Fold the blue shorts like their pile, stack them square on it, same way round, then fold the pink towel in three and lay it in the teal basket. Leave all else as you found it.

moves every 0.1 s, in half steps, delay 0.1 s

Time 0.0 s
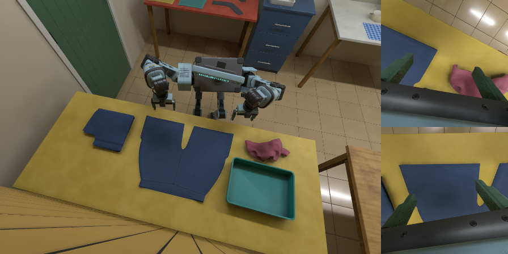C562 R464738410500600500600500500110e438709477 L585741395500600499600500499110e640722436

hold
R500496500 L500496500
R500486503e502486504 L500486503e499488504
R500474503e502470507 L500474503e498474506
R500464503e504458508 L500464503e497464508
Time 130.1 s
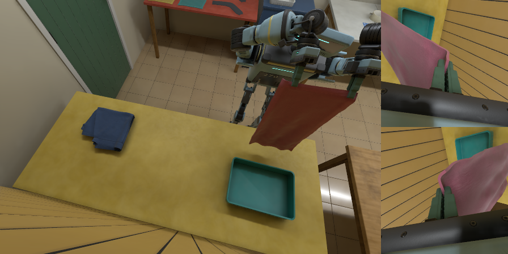C562 R600630366484570431516571569003e562639444 L649630355483570431484429432003e720636406

hold
hold
hold
hold
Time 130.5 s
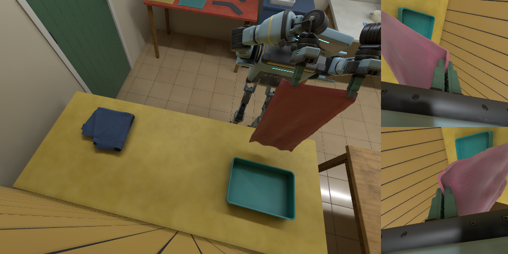C562 R600630366484570431516571569003e562639444 L649630355483570431484429432003e720636406

hold
hold
hold
hold
hold
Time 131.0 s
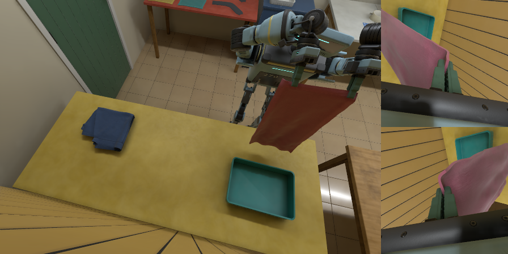C562 R600630366484570431516571569003e562639444 L649630355483570431484429432003e720636406

hold
hold
hold
hold
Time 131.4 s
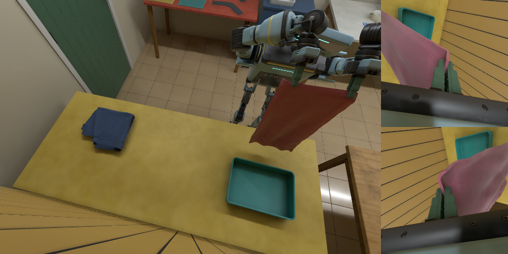C562 R600630366484570431516571569003e562639444 L649630355483570431484429432003e720636406

hold
hold
hold
B501497500
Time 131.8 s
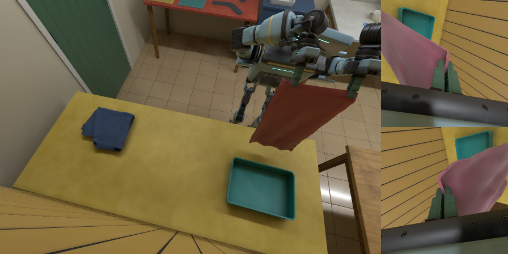C562 R600630366484570431516571569003e562639444 L649630355483570431484429432003e720636406

B502494500
R494502501 B503491500
B504489500
B504486501
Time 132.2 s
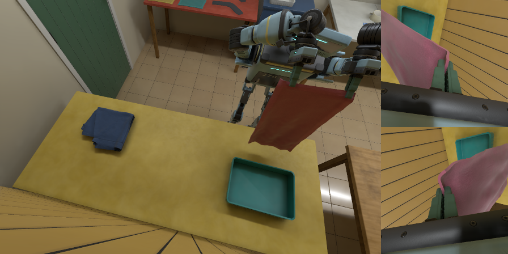C562 R596630366484570431516571569003e558639444 L645630355483570431484429432003e716636405

B505483501
B506481501
B507478500
B507476500
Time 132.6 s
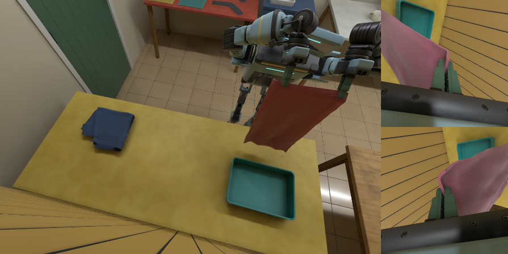C562 R586630365484570431515571569003e550639443 L636630354483570431484429432003e708636405

B508474501
B509472501
B509470501
B510468501
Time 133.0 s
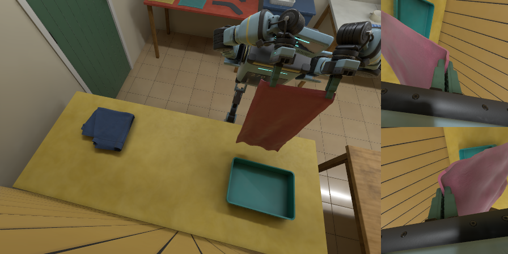C562 R575630365485570431515571569003e537639443 L624630354484570431485429432003e695636405

B510466501
B511465501
B511464501
B511463501
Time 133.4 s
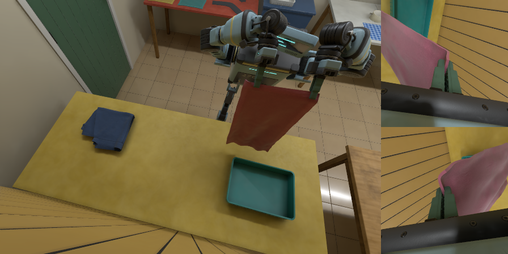C562 R559630364485570431515571569003e521639441 L608630353484570431485429432003e679636404

B512462501
B512462501
B512462501
B512461501
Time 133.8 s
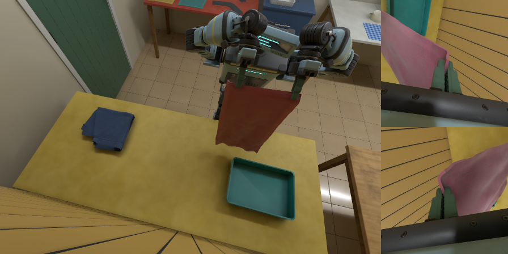C562 R542630363485570431515571569003e503639440 L591630352484570431485429431003e662636403

B512461501
B512461501
B512462501
B511463501
